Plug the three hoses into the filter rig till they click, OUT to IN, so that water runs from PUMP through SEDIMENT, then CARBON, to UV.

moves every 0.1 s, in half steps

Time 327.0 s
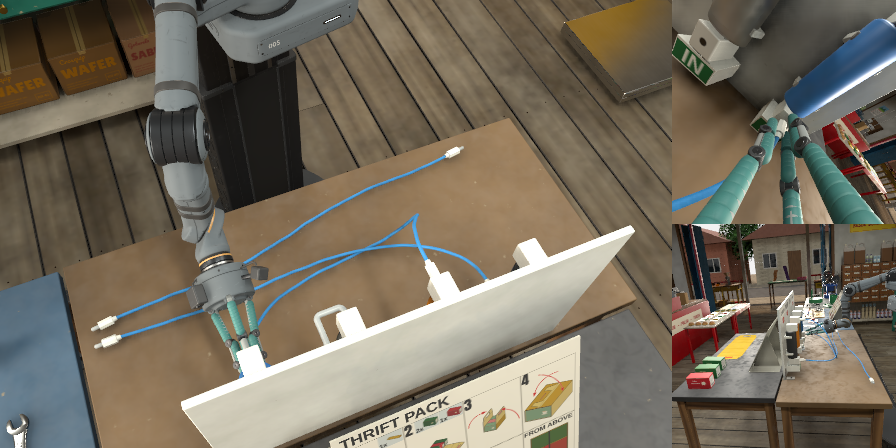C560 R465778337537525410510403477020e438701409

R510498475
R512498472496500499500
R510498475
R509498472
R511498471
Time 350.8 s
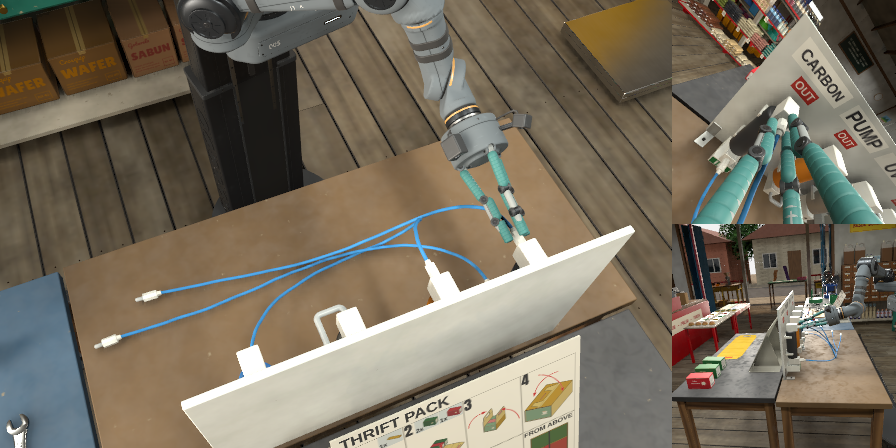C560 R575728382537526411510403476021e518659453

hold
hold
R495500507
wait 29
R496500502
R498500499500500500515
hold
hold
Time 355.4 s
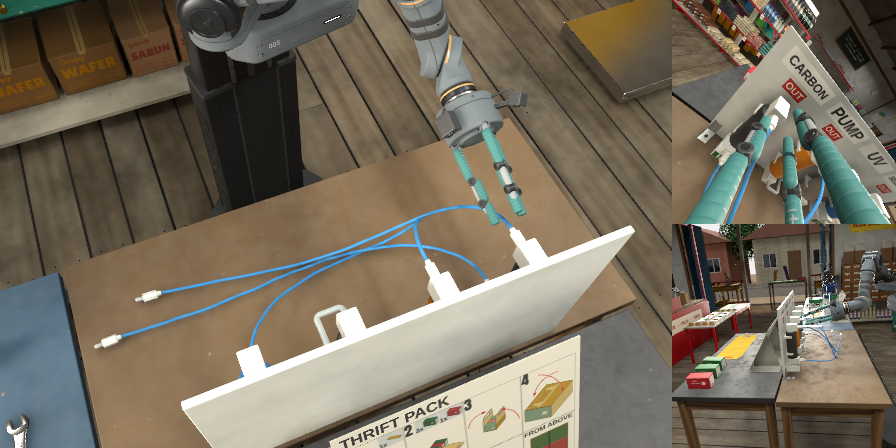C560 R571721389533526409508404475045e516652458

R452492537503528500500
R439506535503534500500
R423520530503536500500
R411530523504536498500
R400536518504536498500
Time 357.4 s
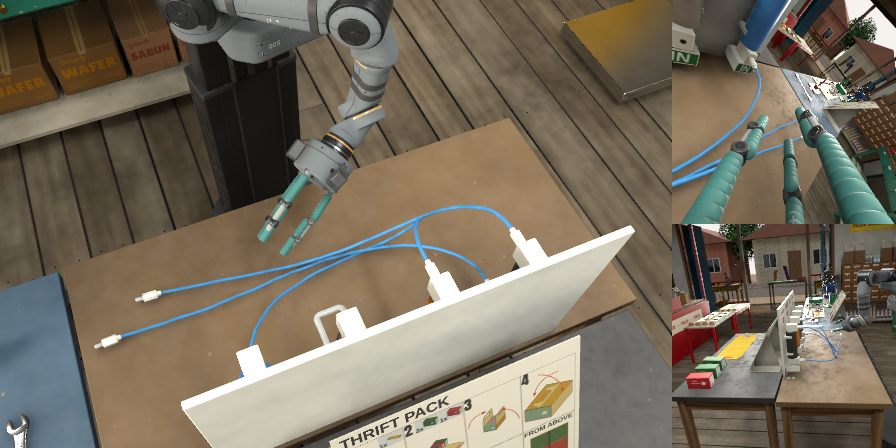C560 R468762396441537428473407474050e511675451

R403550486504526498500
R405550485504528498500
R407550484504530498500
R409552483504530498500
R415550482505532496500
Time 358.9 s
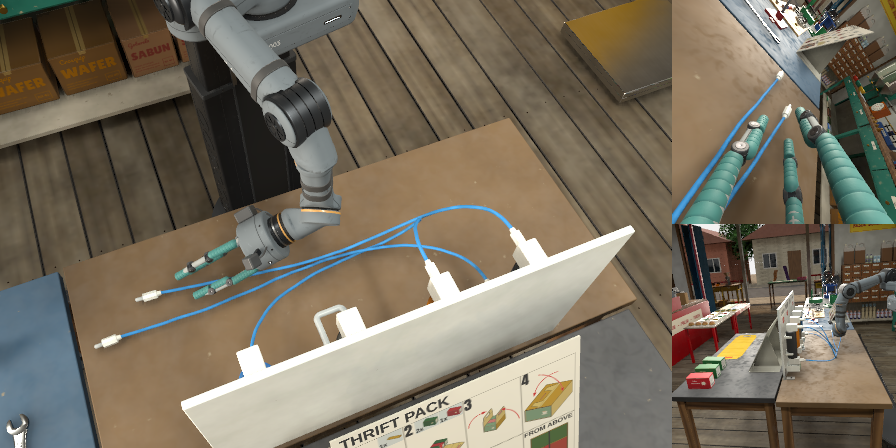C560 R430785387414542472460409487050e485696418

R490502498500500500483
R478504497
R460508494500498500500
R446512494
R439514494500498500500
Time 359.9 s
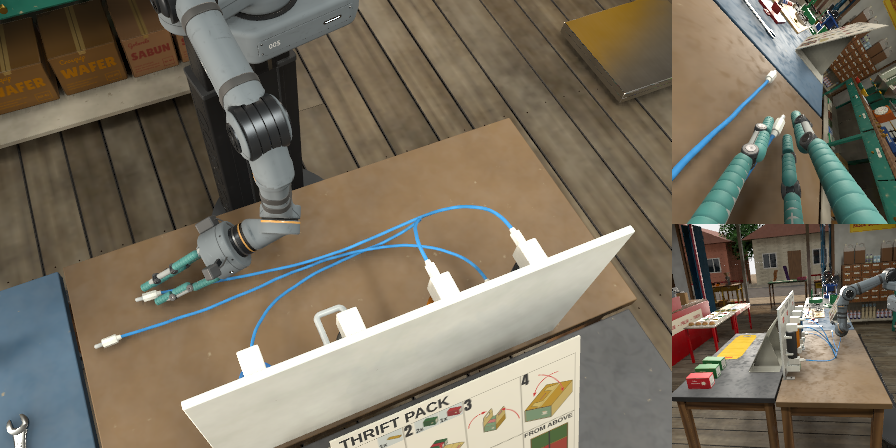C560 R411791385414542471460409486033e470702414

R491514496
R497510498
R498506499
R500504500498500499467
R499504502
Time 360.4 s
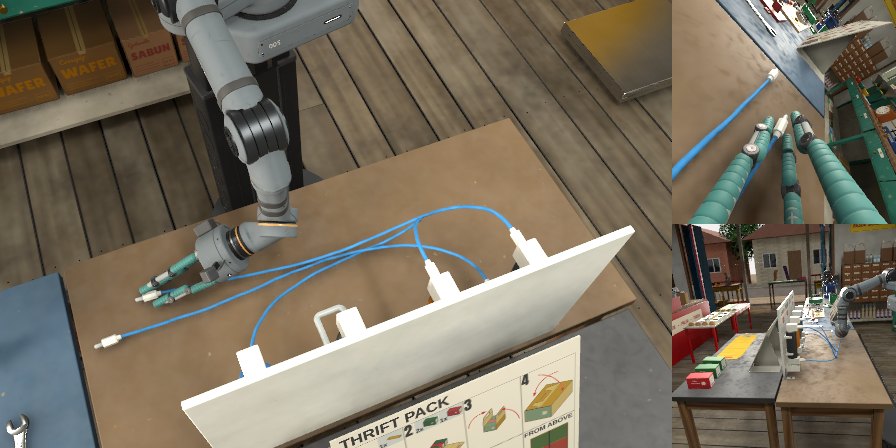C560 R410793384414542471460409487029e468704414

hold
hold
hold
hold
hold
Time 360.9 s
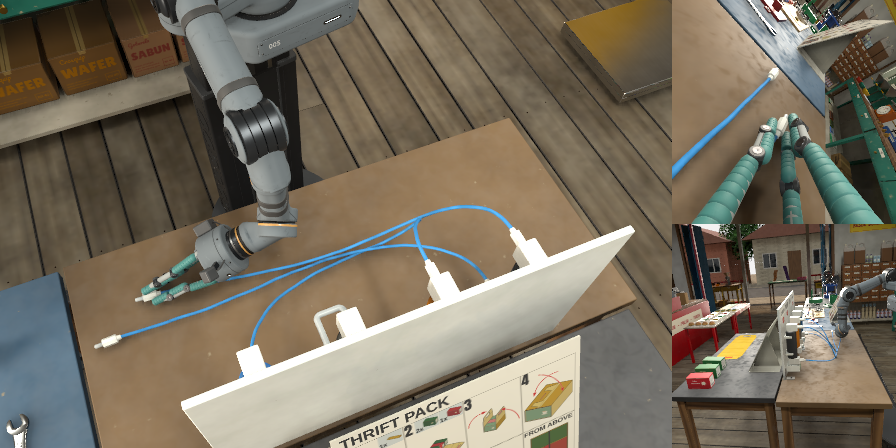C560 R410793384414543470460409487021e468704414

hold
hold
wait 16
R501490498500496500500
R504474498500492500500e496476512
R507450500500488500500
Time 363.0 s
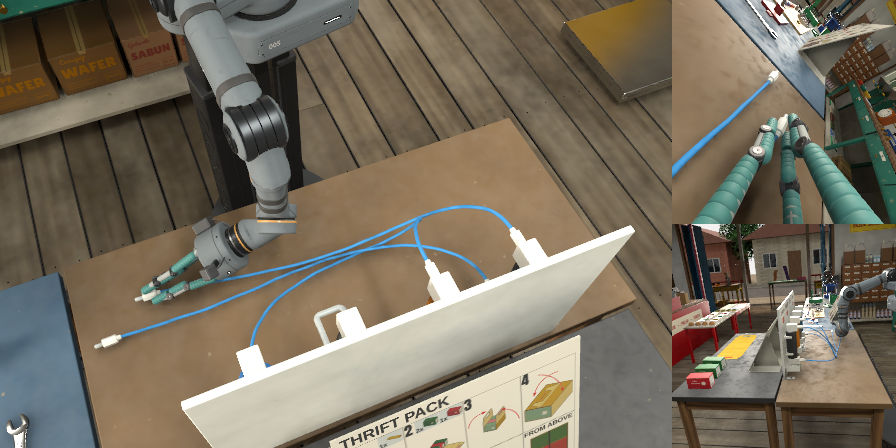C560 R410791384415543468460410485021e468701416

R511428498500482500500
R519410494500476503500
R527402492500472503500
R539406493500468503500
R552418492499466502500
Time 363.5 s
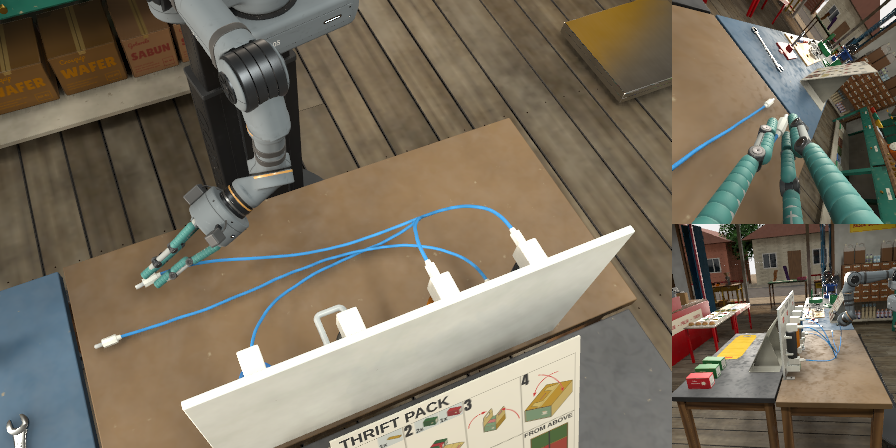C560 R416768383426543448464410475021e470677423

R563434490499466502500
R572448487499464502500
R581466486499464502500
R587480487499462502500
R591494485499462502500e540498520
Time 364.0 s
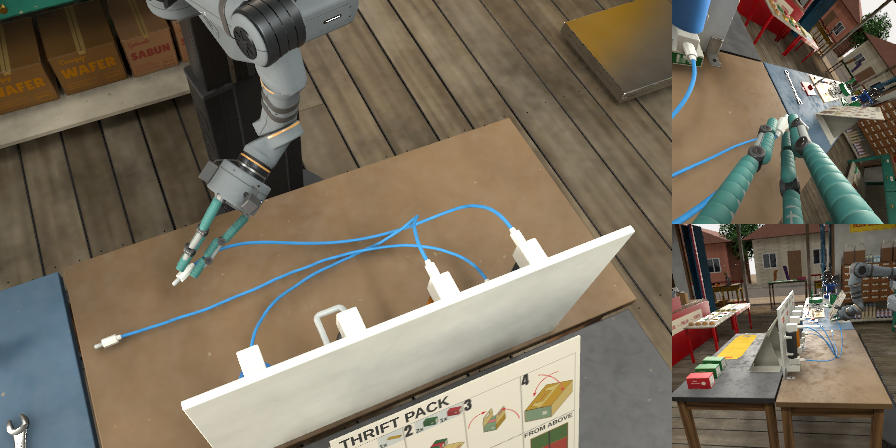C560 R436755380448542426475409465021e477666433

R594506485500464500500
R597516483502464501500
R600522482500462500500
R597528483500460500500
R593534482501462498500
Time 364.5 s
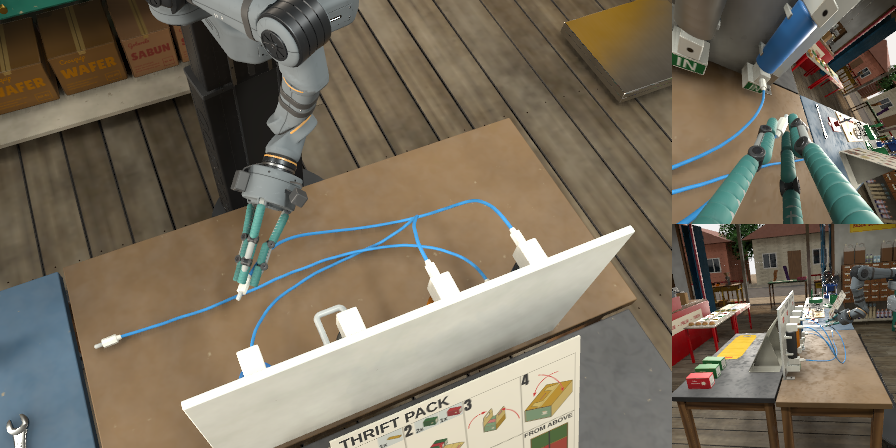C560 R462760376475542413489409459021e485671436

R593540479501462498500
R589542477501462498500
R581540478500460500500
R572538477500460500500
R563534476501462498500
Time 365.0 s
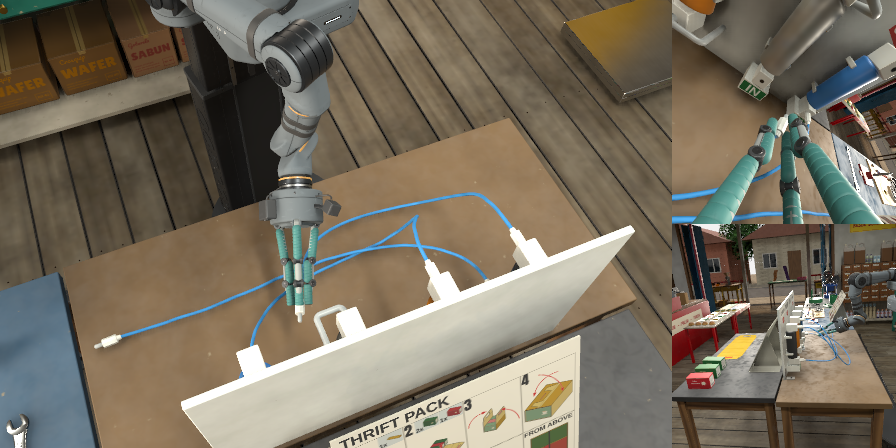C560 R486771370507542409504409458021e485682432

R555530473503462500500
R544526472503464500500
R530520477502470501500
R516510484500478500500
R507504490500486500500
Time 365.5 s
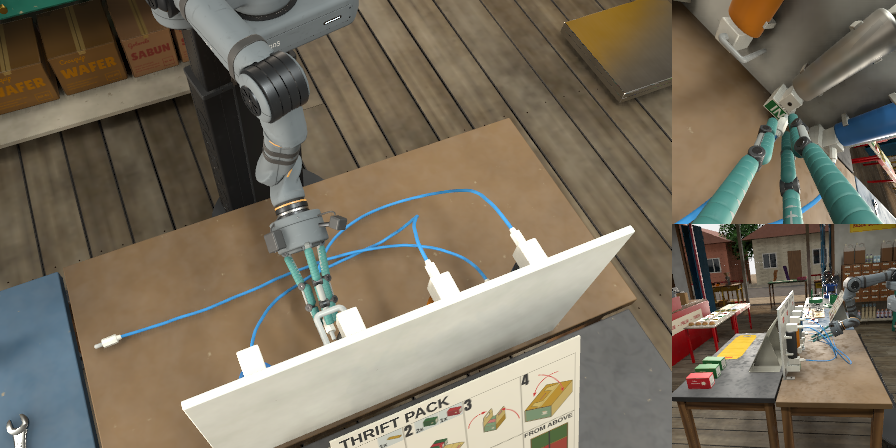C560 R497777364532543416516410460021e476687422

hold
R501500498
hold
hold
hold
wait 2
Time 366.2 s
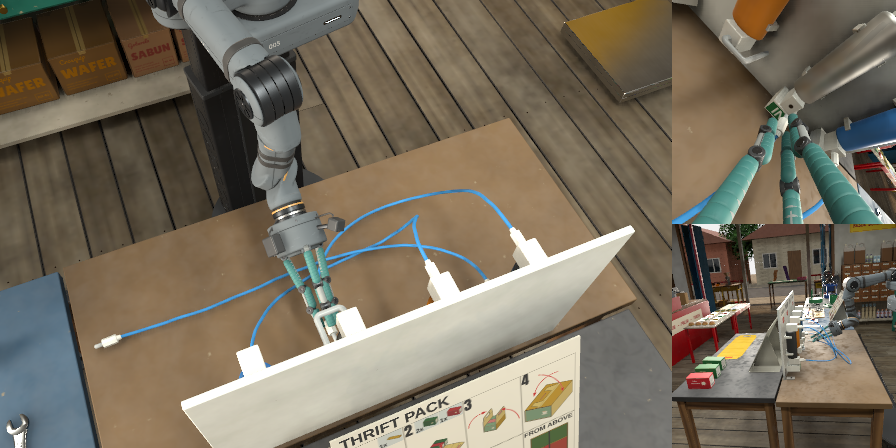C560 R497777363535543417517410461021e474687421

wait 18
R502500494
R505500486
R509502480501500498500
R514500473
R511500474
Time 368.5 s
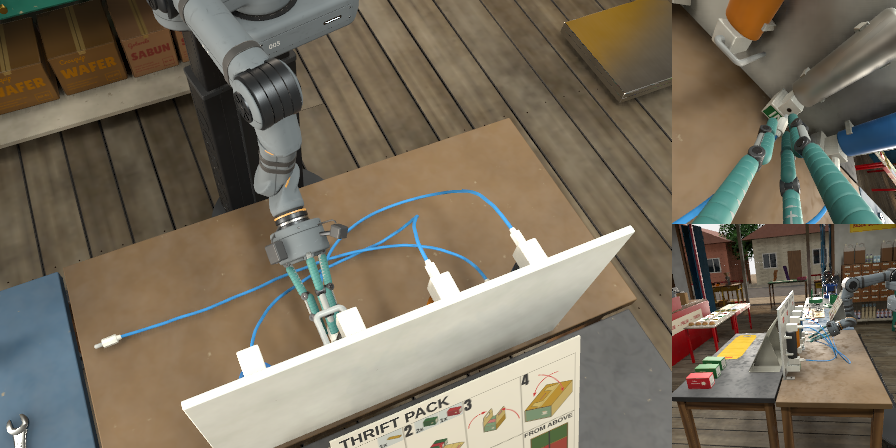C560 R499778359535543417516410460021e474688419

R508500479
R506500485
R505500489
R504498491
hold
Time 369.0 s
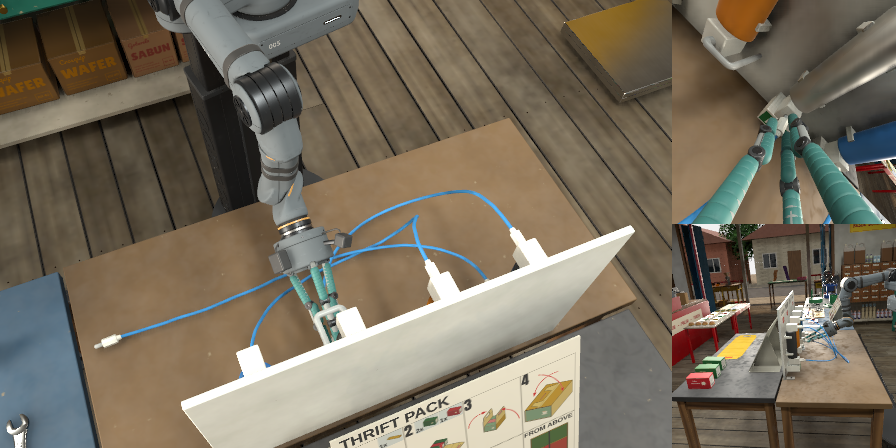C560 R501778355535543417516410460021e474687417

R502500494500500500500
hold
hold
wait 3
R502500490494500498500
R505500486488500496500
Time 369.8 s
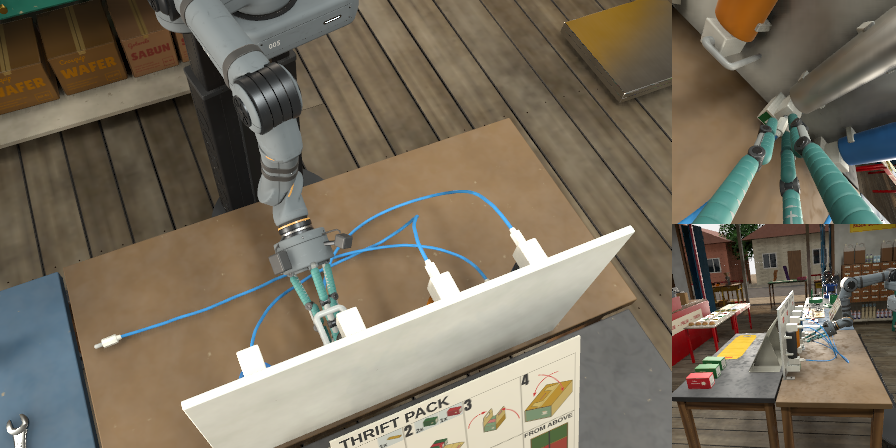C560 R501778355535542417516409461021e474688417

R504498488481502492500
R502498494476502488500
R502498494474502489500
R502498494477502491500
R502496490491502496500
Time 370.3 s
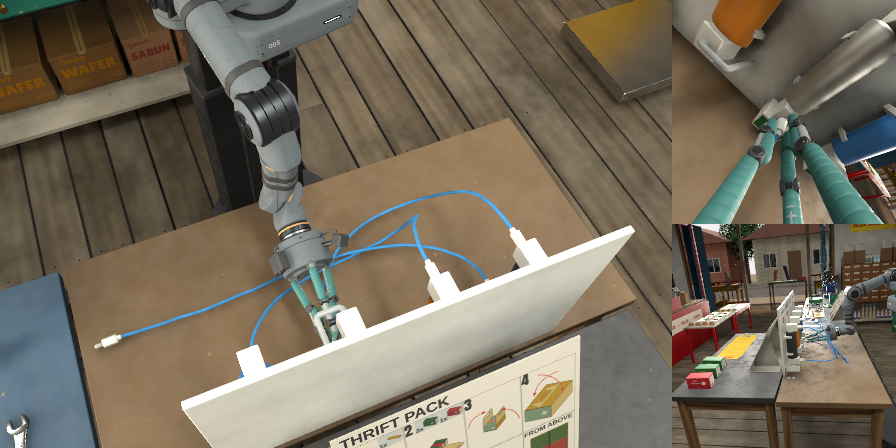C560 R501778354537523410509403479021e473703422

R506496485504500501500
R508494479
R510496475
R511496474494502498500
R511494471
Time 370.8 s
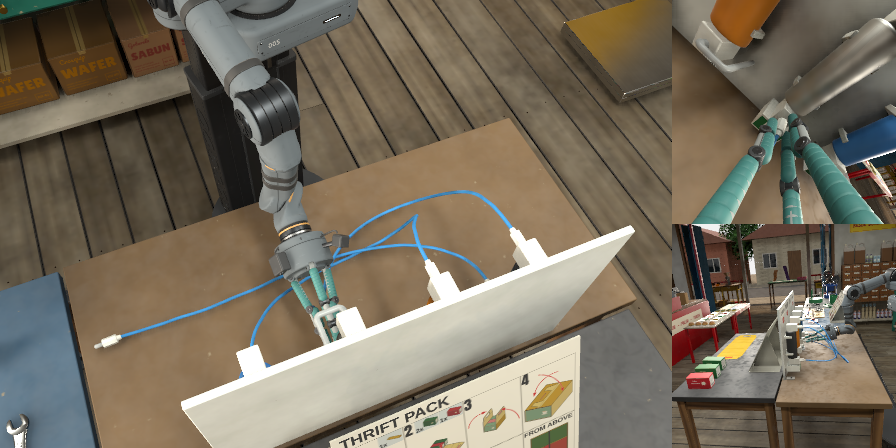C560 R501778353536526411510403476021e473701421

R513494468
R513496468494500498500
R509498477
R508498479497500498500
R504498488498500499500
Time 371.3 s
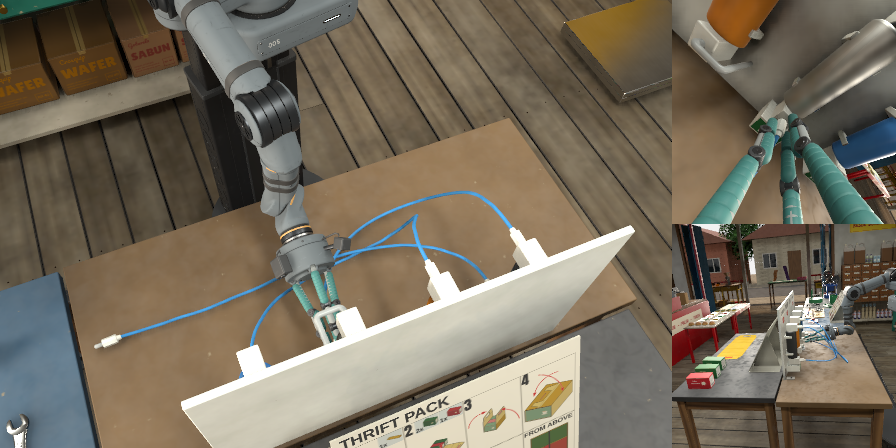C560 R502778352537525410509403477020e473702420

R500500497500500500500
R498500503502500501500
R497500508
R496502509
hold
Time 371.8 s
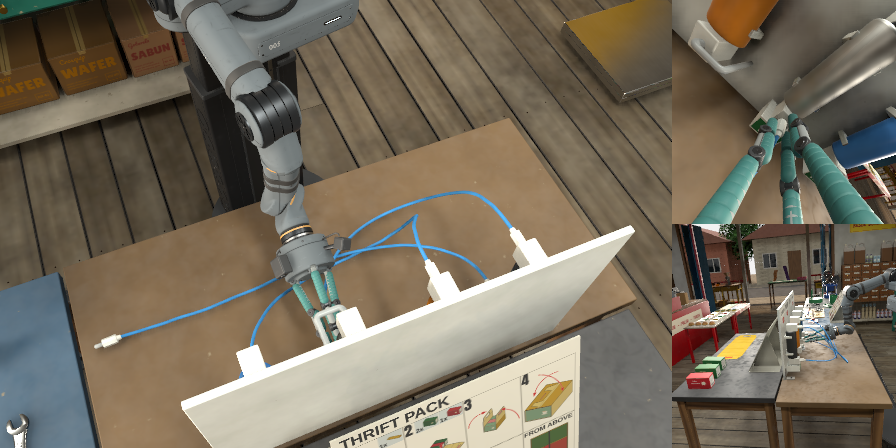C560 R502778352537525410510403477020e473701421

R496502509503500500500
hold
hold
hold
hold
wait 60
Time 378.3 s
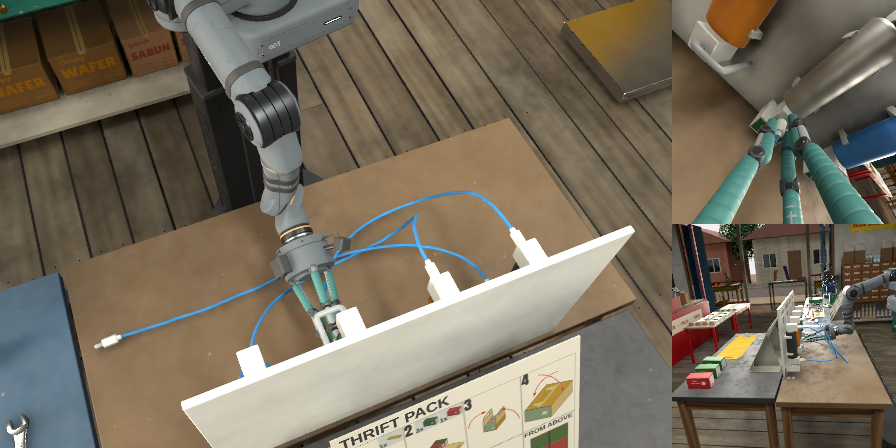C560 R502778352537526411509403476020e473700421

R502500494500500500500
R505498482497500500500
R506498480
hold
R502498490500500500500
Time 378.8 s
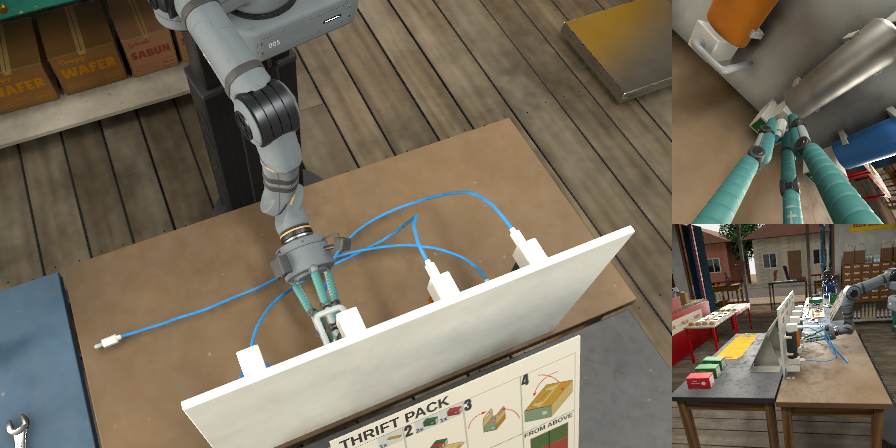C560 R502778352537526411510403476020e473701420

R500500497500500500515
R500500500
hold
hold
hold
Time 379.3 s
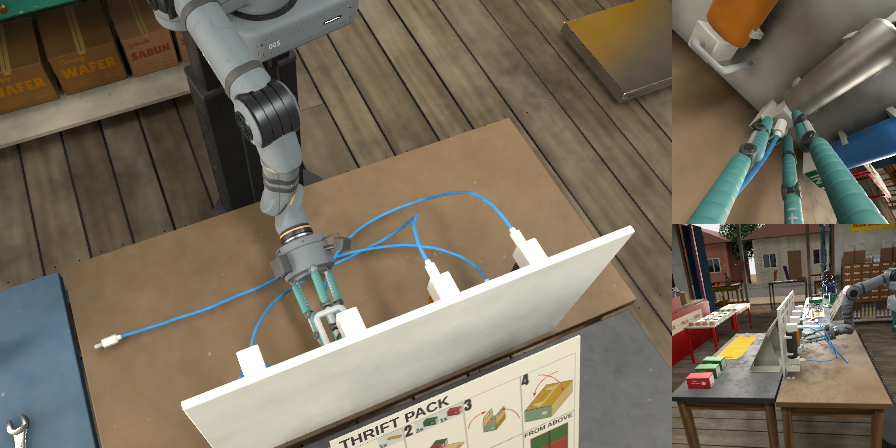C560 R502778352537526411510403476036e473700420

R498496503
R496488509
R492476519500502500500
R489468526501504498514
R483468527501508498500
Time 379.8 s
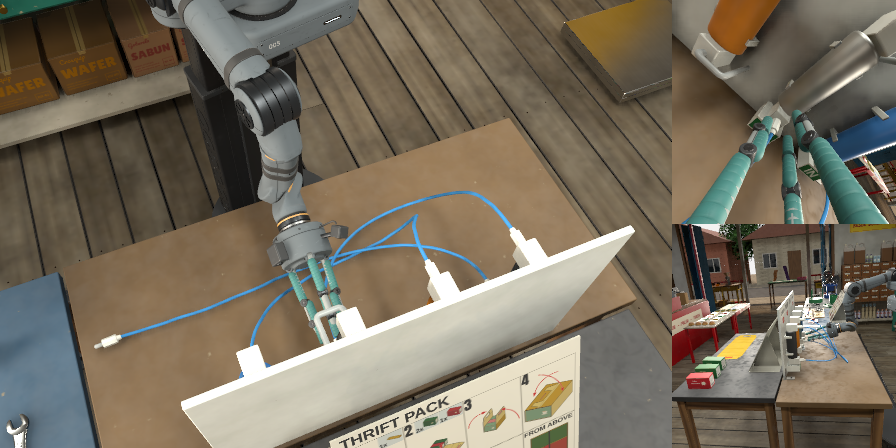C560 R500772356535526410509404475038e473695423

R480470525501514498500
R475478519503522500500
R468488514503530500500
R456496514503536500500
R446500514504536498500
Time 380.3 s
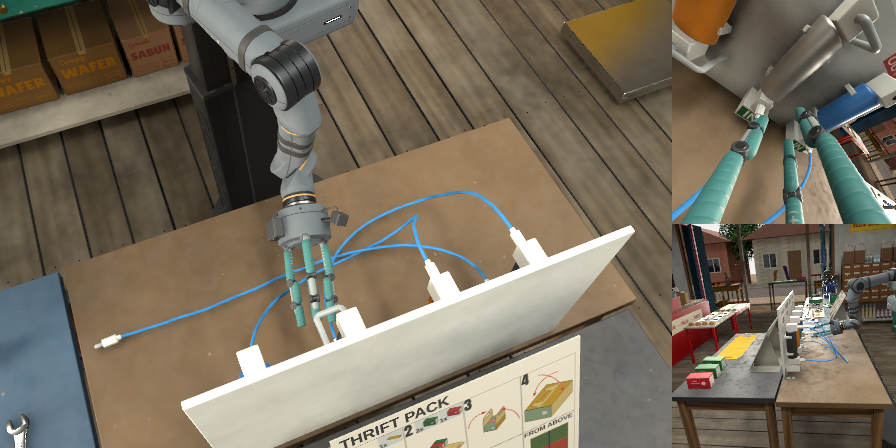C560 R491768361512529405502404471050e481689430

R435504513504536498500
R426506512504538498500
R420506513504538498500
R415508514504536498500
R408512514504536498500
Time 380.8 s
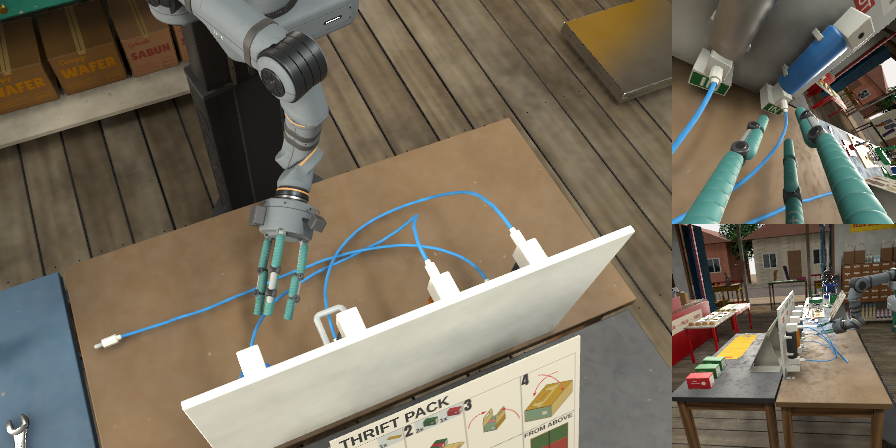C560 R469770365481533407489406469050e483687433

R404514511504536501500
R404516511504536501500
R404516511504536498500
R404518511504536498500
R405520510506536499500
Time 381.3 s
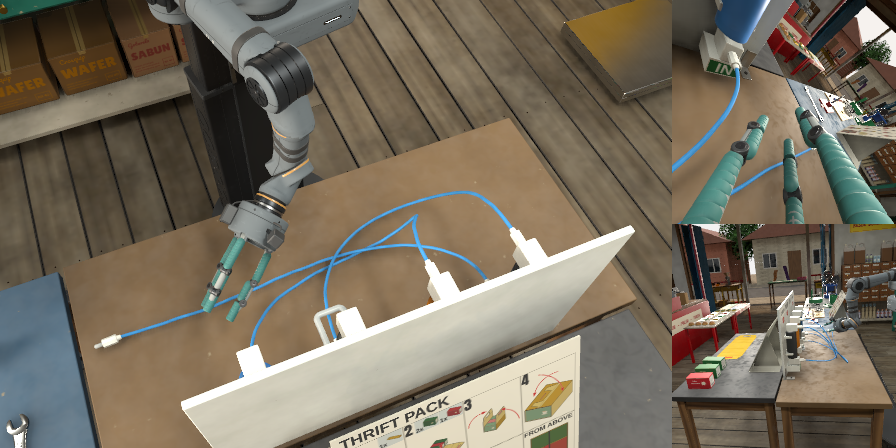C560 R443774368452536420478407471050e478688429

R409520508506536499500
R412520507504536498500
R419520504504536498500
R426522505504536498500
R436522501506536499500
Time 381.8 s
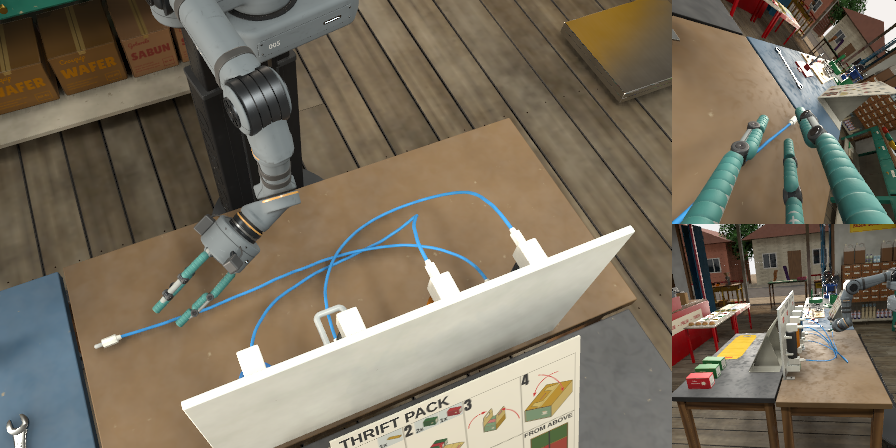C560 R421780370429540442467408476050e470692420

R445522498506534499500
R458520497504530498500
R467516499502526497500
R480510498501518498500
R488506499502510501500
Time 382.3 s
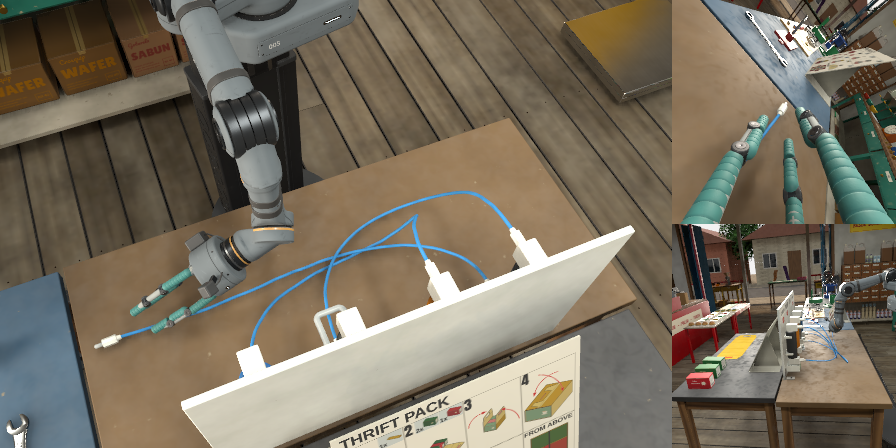C560 R411784369418542462461409482050e465696412

R497502498500504500500
hold
R500500500
hold
hold
hold
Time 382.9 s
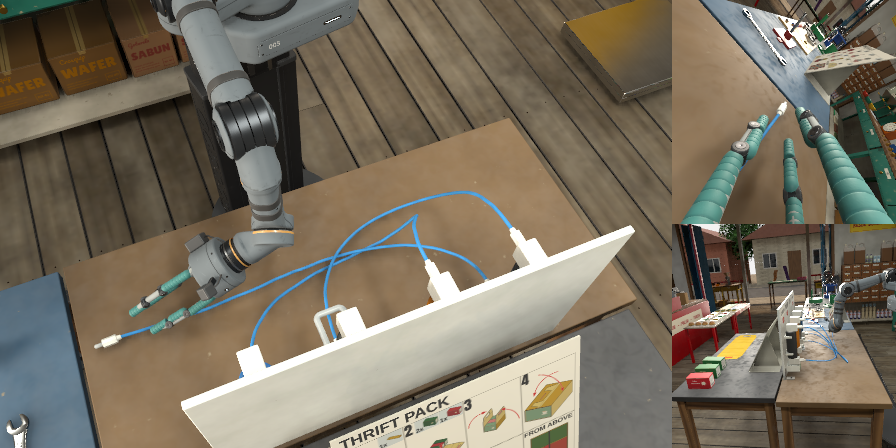C560 R411785369418543463461410483050e465697411

R491502496500500500483
R480504491
R464510485
R452514479
R448516476
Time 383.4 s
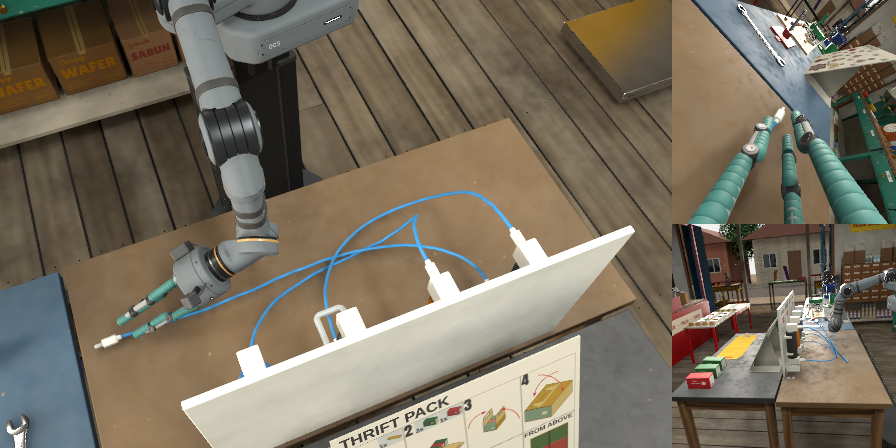C560 R402787365417542463461409483033e459699410

R450516477
R461518483500498500500
R472518488
R484516491
R489516495
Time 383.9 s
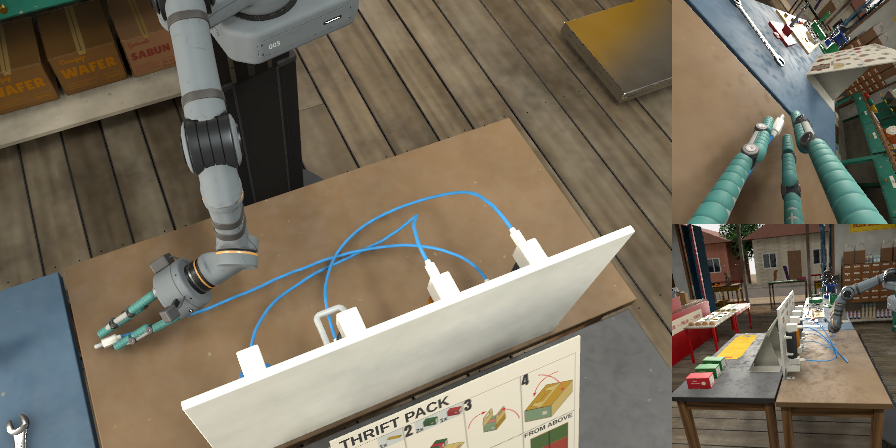C560 R394792361417542463461409482033e451705409

R493512495
R494510498500500500500
R498506499
R500504500500500500467
R499504502
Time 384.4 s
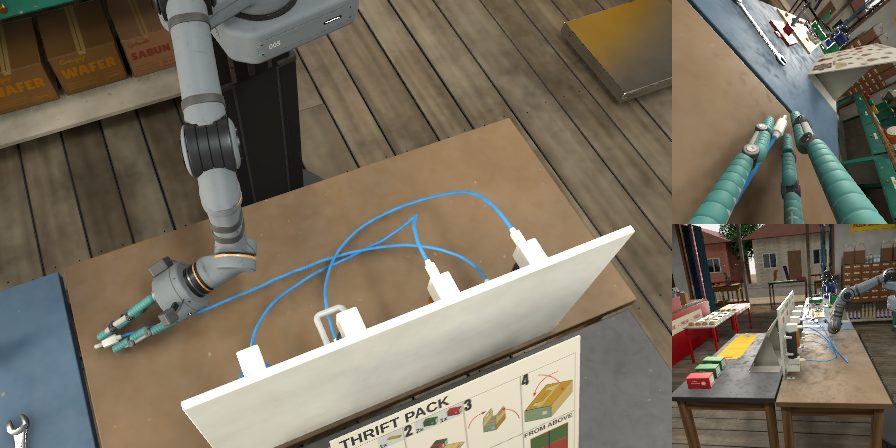C560 R393794360417542463462409482028e450708409

R499506502
hold
hold
hold
hold
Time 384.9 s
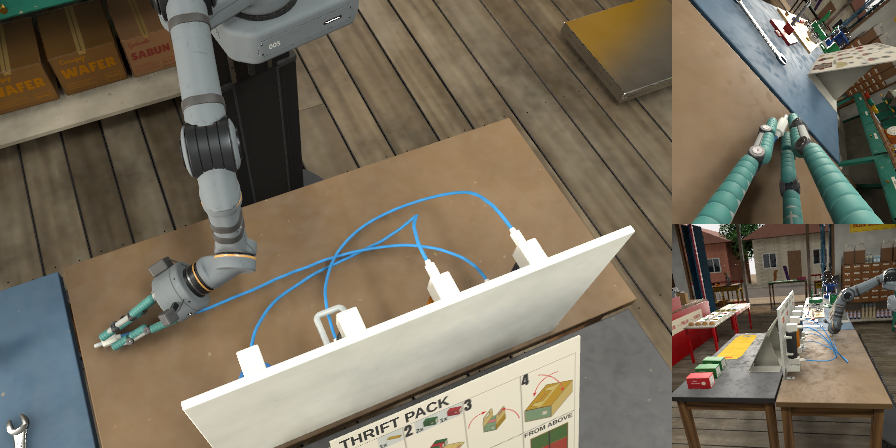C560 R393794361417542463462409482021e450708409

hold
hold
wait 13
R500496500500496500500
R502490501500490500500
R505476503500482500500
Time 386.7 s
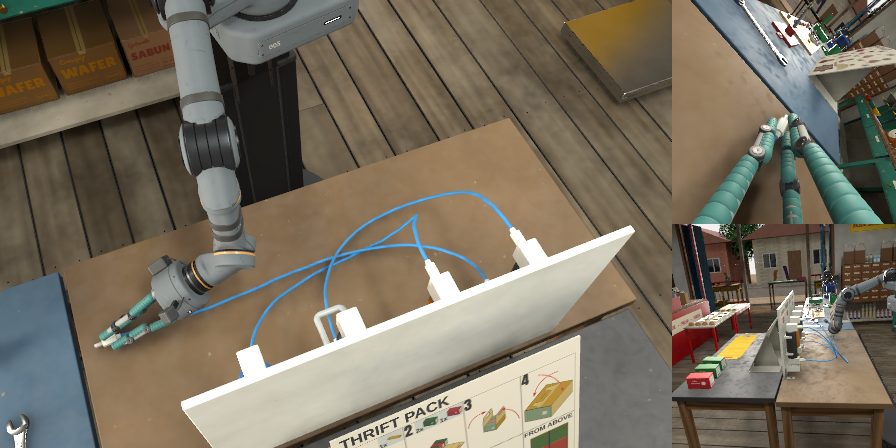C560 R393793361419542460462409481021e449706410

R511464505500476500500
R520452506500470500500
R528444505499466502500
R538436502499464502500
R547430499499464502500
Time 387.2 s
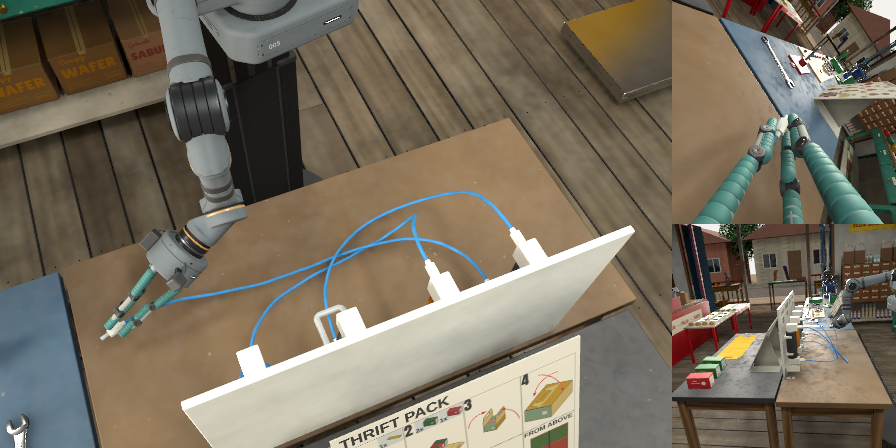C560 R400780363434542438469409471021e446690416

R557428498499464502500
R564426496499462502500
R569424492500462500500
R574422488500462500500
R578422486499464502500
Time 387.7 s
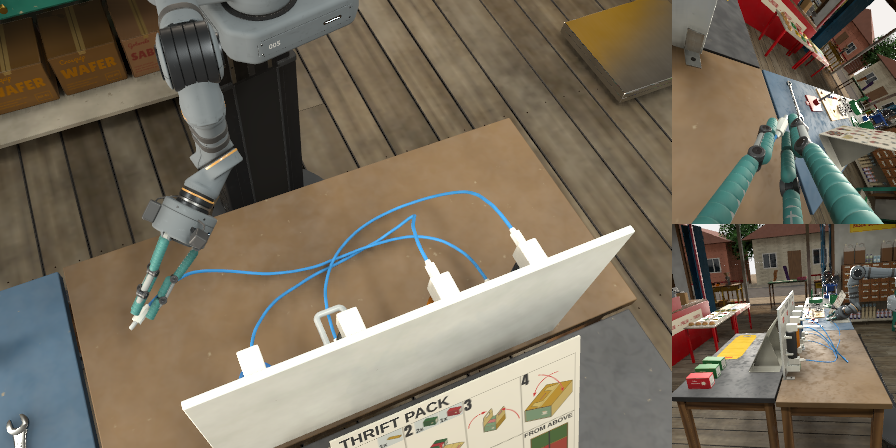C560 R417760362459543419481410462021e446670424

R579424484499464502500
R579424482499462502500
R580428480498462499500
R578434479498462499500
R575440477500462500500
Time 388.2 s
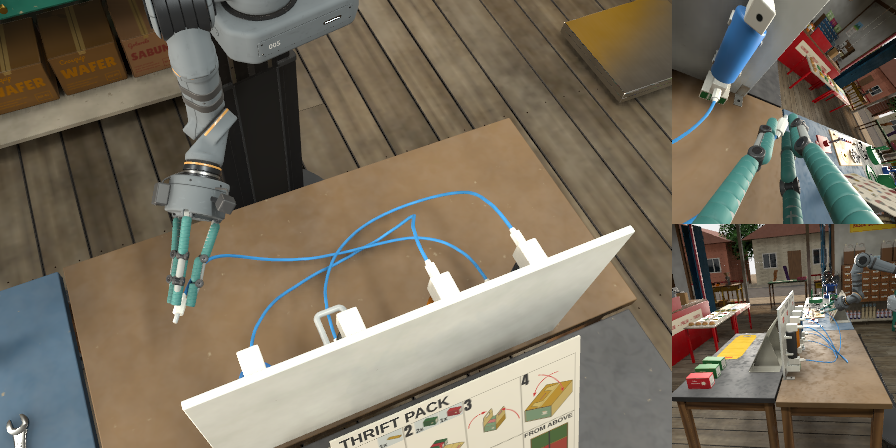C560 R439741358488542410494409458021e445651431

R570444473499460502500
R564452474499460502500
R558462472500460500500
R551470469500462500500
R541480470498466499500
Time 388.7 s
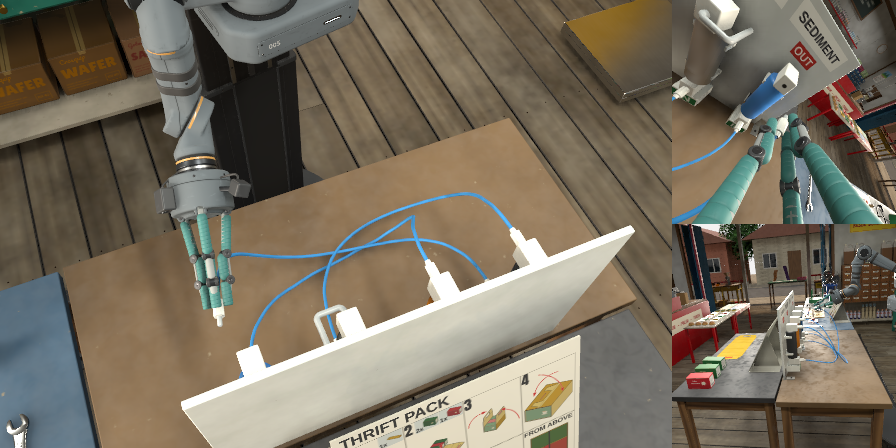C560 R455729352520542412509409459021e438641431

R528486473498470499500e474486446
R518492481500478500500e483490444
R514498483500486500500e489496473
R506500492499494502500e496502492
hold
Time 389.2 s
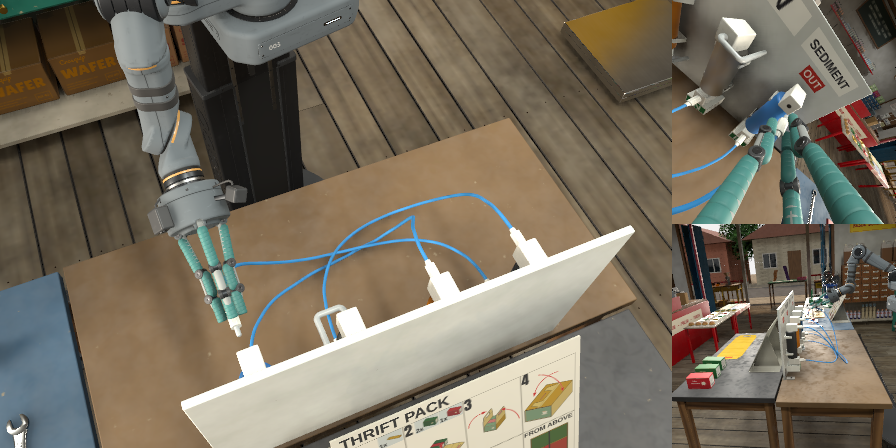C560 R460728347535542416516409461021e433640423

hold
hold
hold
hold
hold
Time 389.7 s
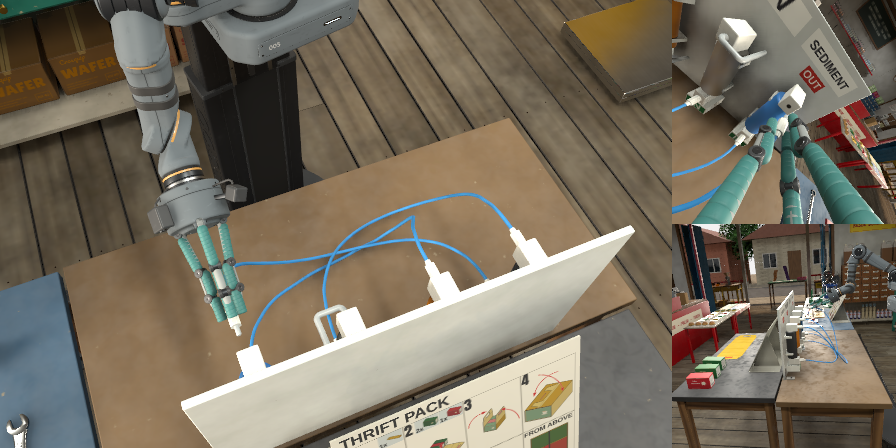C560 R460727347535542416516409461021e433640423

hold
hold
hold
hold
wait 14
R503500495
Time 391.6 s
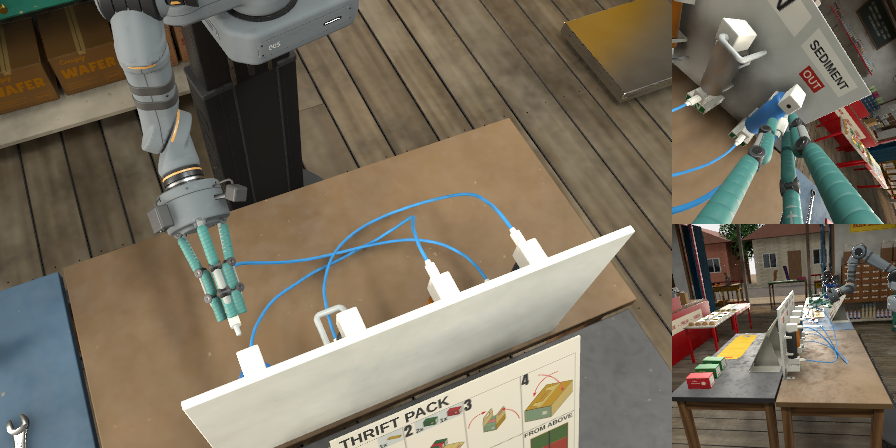C560 R460727347535542416516409461021e433640423

R508500489
R512502479501498498500
R513502475
R512502476
R511500481
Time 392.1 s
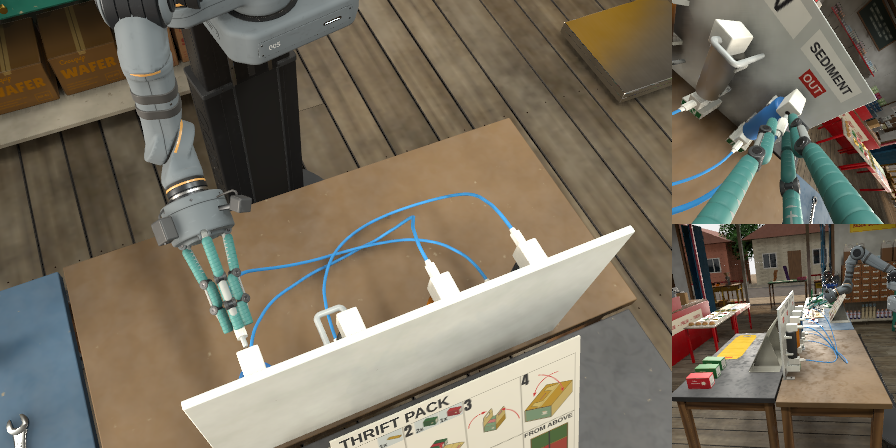C560 R463728342536542417516409461021e435641421

R507500486
R505498489
R503500492
R503500492
hold
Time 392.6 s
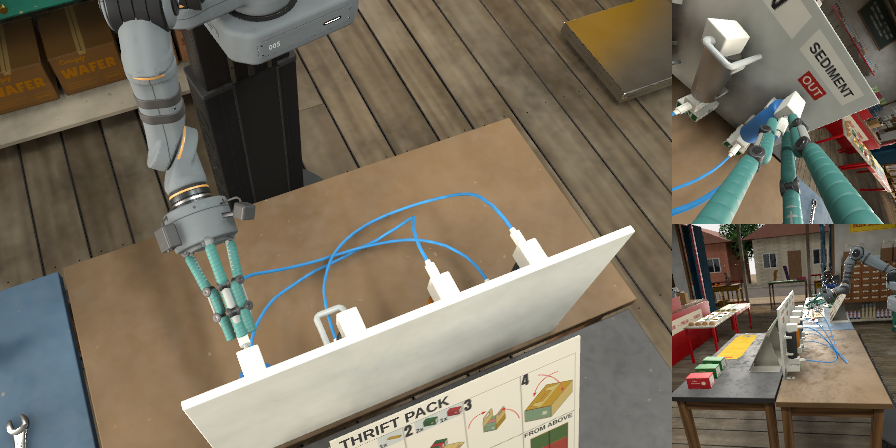C560 R464728340536542417516409461021e436641420

hold
hold
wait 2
R504498491494500498500
R506500487488502496500
R506498487481502492500
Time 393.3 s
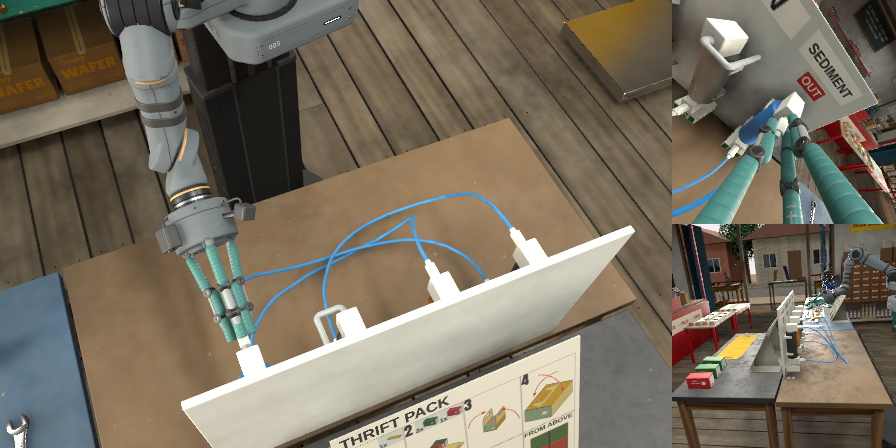C560 R465728339536539415515408464021e436644419

R504498491477502491500
R503498495475500490500
R503498495477500491500
R506498492491500496500
R506496487503500502500
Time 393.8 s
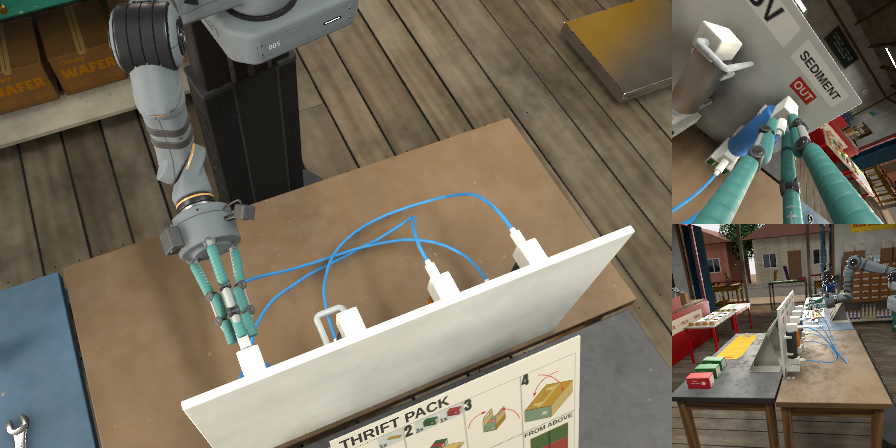C560 R465729339537522410508402480021e436655416

R510494482
R512494476
R513496475
R512494472494500498500
R512496476
